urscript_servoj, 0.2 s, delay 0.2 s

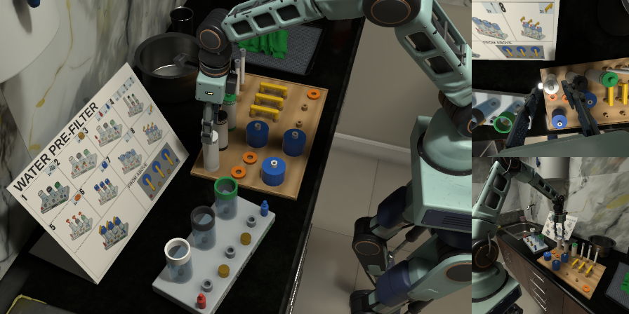R joints -20 35 -28 92 19 53 -14, 586 5 160, 9 -1 -100, 1 -100 1, 56. Torso joints 406. Base. Camera 370 883 1082, 11 -65 -75, -98 -17 0
servoj([-0.3562, 0.6128, -0.4811, 1.5995, 0.3337, 0.9193, -0.2403])
rq_move(151)
set_torso([0.406])
set_base([0.000, 0.000, 0.0000])

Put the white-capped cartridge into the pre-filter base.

servoj([-0.3435, 0.6440, -0.4622, 1.6254, 0.3504, 0.8616, -0.2549])
